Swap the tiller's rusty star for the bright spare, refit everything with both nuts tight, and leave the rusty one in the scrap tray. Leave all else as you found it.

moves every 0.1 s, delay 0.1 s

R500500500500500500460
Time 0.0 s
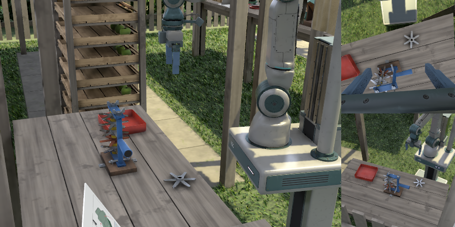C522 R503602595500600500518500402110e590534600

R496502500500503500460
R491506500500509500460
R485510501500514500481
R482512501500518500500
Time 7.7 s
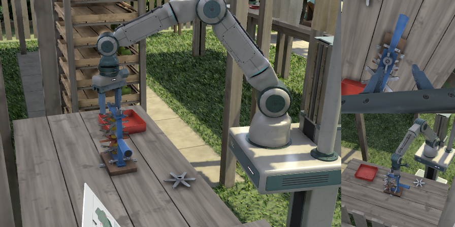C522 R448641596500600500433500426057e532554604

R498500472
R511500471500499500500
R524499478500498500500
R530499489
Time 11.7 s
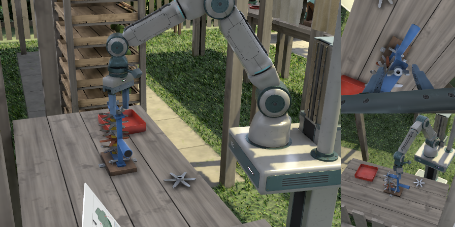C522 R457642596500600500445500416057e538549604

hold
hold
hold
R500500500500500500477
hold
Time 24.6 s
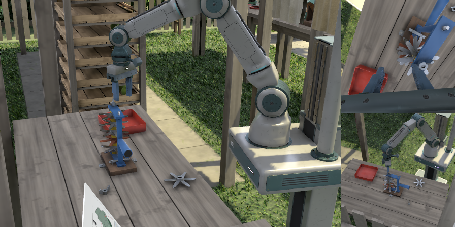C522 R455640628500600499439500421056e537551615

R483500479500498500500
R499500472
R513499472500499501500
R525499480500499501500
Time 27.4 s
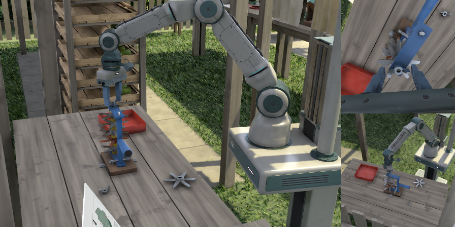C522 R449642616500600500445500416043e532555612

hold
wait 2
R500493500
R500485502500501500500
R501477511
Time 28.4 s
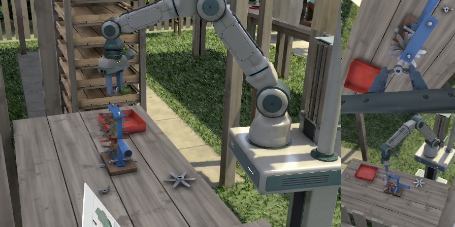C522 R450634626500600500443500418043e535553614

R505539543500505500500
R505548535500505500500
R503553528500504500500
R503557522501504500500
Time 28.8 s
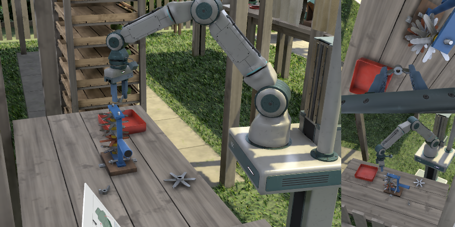C522 R452650643500600499437500422043e531557622

R502558517501504500500
R501559513500504501500e482523515
R501560510500504501500e481525515
R501559506500504501500
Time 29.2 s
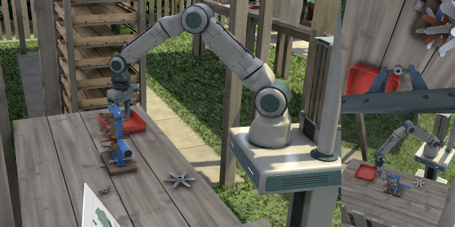C522 R453674649500600500433500426043e524566627

R501555502500504500500
R501542500500503500500
R500528501
R500516500
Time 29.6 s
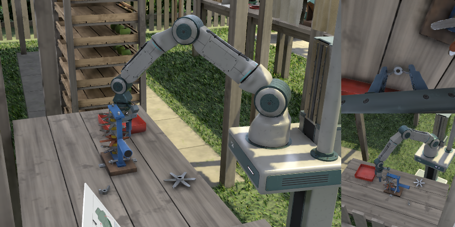C522 R453694650500600500430500429043e517576631

R500510500
R500504500
R500502500
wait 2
R500501500
R500500500500500500513
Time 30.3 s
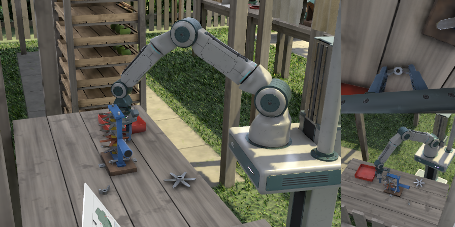C522 R453697650500600500430500429043e515579631

hold
hold
hold
R500498500
R500492500
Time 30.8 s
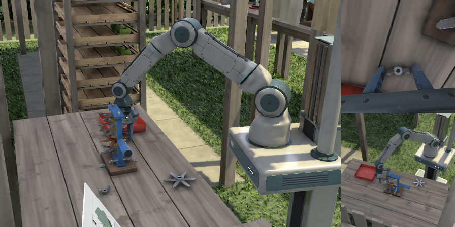C522 R453697651500600500430500429056e515579631

R500482500500501500500
R500467500500503500500
R500454499500505500494
R500445497500507500500
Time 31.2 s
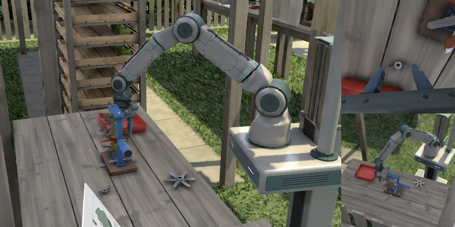C522 R453691651500600500428500430056e517575630

R500443495500508500500
R500443492500508500500
R500444489500507500500
R500445484500507500500
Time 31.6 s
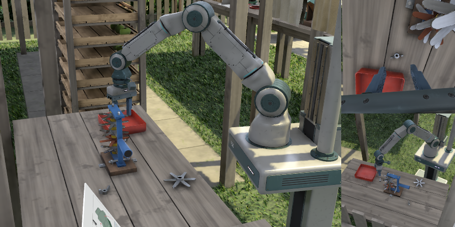C522 R453665648500600500421500439050e525564625

R500447479500508499500
R500451472500508499500
R500455467500508500500
R499460461500507500500
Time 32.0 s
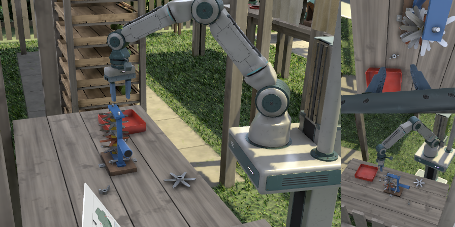C522 R453645639500600500415500448050e532556618

R499467455500507500500e512489483
R499479448500507500500
R500490447500508500500
R500506452500507500500
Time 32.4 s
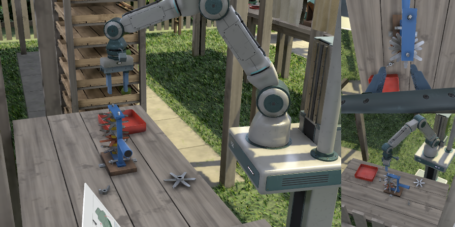C522 R453633623500600500410500456050e537551610

R500519461499506500500
R500529477499504500500
R500531490500503500500
R500524498
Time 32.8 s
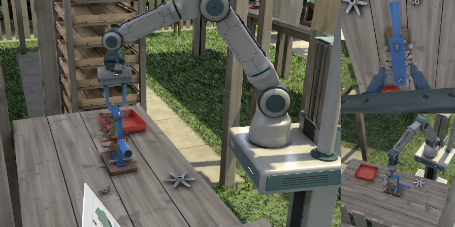C522 R453641606500600500407500464050e536551604

R500515499
R500506500
hold
hold
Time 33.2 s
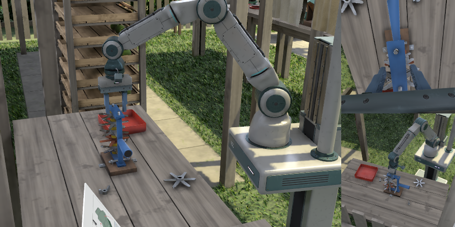C522 R453646606500600500406500465050e534553604

R500500500500500500472
hold
hold
hold
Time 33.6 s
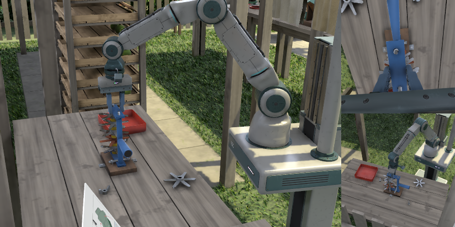C522 R453646606500600500406500465032e534553604

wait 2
R500492500
R500485500
R500477500
R499476498
R491481491
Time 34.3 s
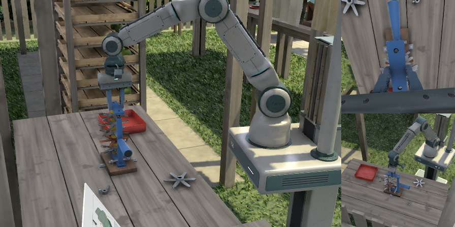C522 R453642606500600500406500465032e535552604

R483491483
R473506473
R468519468
R469533468
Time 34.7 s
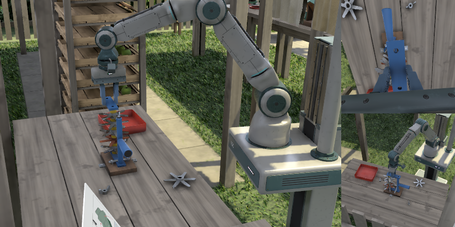C522 R447637600500600500406500465032e531554601

R474541473
R479547480
R483551484
R487555488
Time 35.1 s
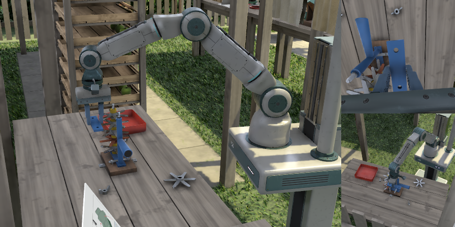C522 R435653589500600501406500465032e519567596

R491555490499499500500
R494555493
R495555496
R497553498e484528500
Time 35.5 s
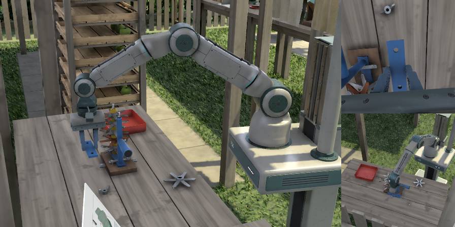C522 R431675585500600500407500464032e510579593

R499548499e486526501
R500536500e490520500
R501524500e494514499
R500512500e497507500
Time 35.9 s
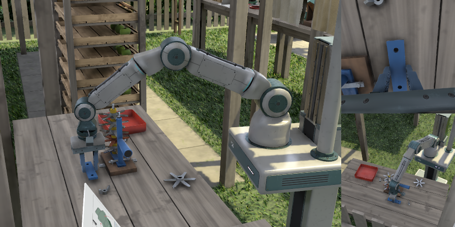C522 R430695584500600500407500464032e504589593

R501508500
hold
hold
R500502500
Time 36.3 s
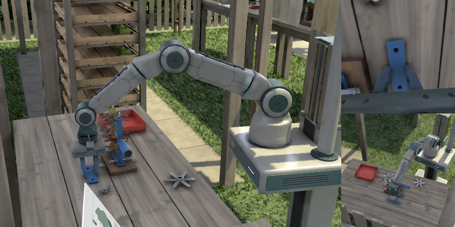C522 R430698584500600500407500464032e503591593

R500501500500500500518
R500500500
hold
hold
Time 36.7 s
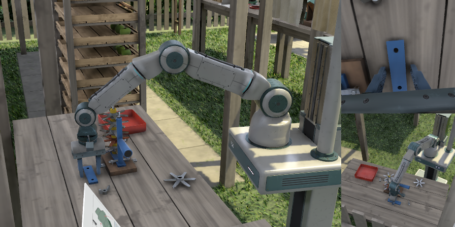C522 R430698584500600500407500464050e503591593

R500498500
R500491500499501500500
R501480500497502499500
R502464500493505498500
R503451501489508496496
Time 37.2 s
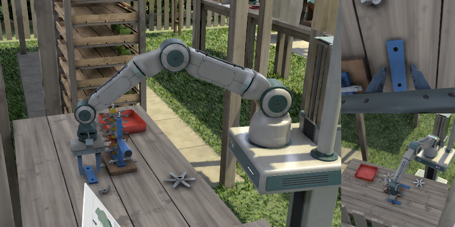C522 R430695584500600498406500465050e504589594

R504442503487510496500
R505440506486510496500
R506441509485510496500
R508442514485510496500
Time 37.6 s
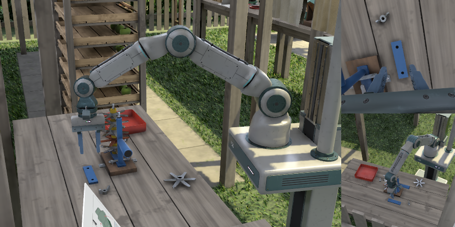C522 R432673585504598481403499477046e509579602

R510444518485510497500
R512446523485510498500
R515452529485510499500
R517458535485510499500
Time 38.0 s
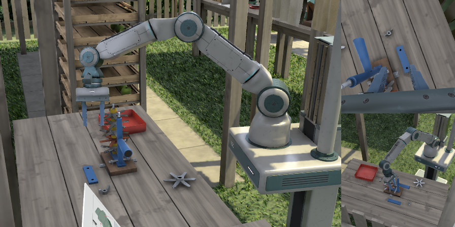C522 R436650592503592461400500491046e517569613

R520468541484510499500e526484537
R522480546484510500500
R522498548485510500500
R520511544486509501500
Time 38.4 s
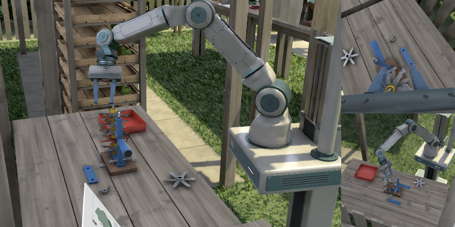C522 R443637608497582442400500505046e528562627

R514518531489507501500
R508517518493505501500
R503511505497503500500
R501505501499501500500
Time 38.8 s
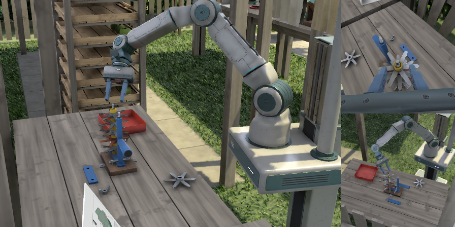C522 R450642621489571431401500516046e532563637

hold
hold
hold
R499504495
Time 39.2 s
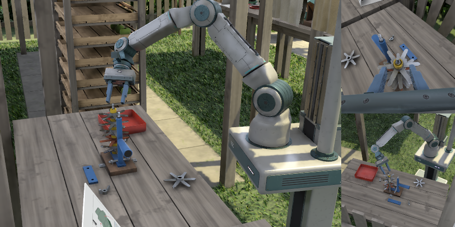C522 R450643622488571430401500517046e532563638

R499509491
R498514486
R497516484
R498513487
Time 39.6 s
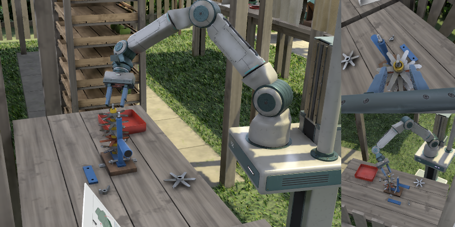C522 R449645619488571430401500517046e531564638

R499508491
R500503497
hold
hold
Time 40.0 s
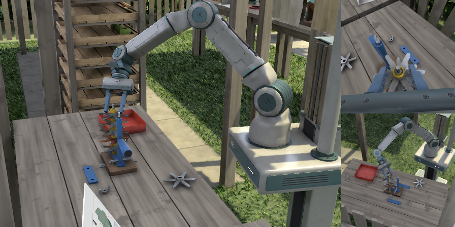C522 R449650614488571430401500517046e530565637

R500500500500500500471
R500500500
hold
hold
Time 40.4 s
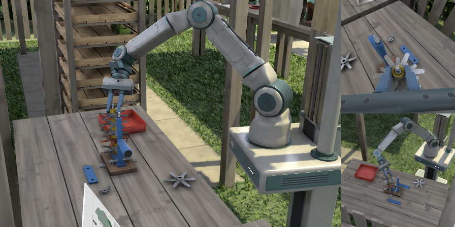C522 R448650614488571430401500517026e530565637

hold
hold
R500493500
R500484500
R500469500
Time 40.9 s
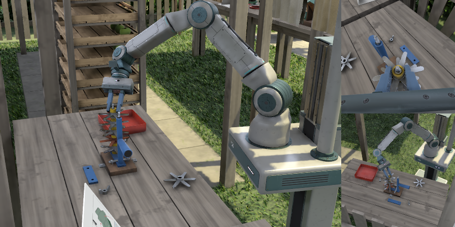C522 R448649615488571430401500517026e530564637

R500460500
R500460501500501500500
R497468503500502500500
R490478512500502500500
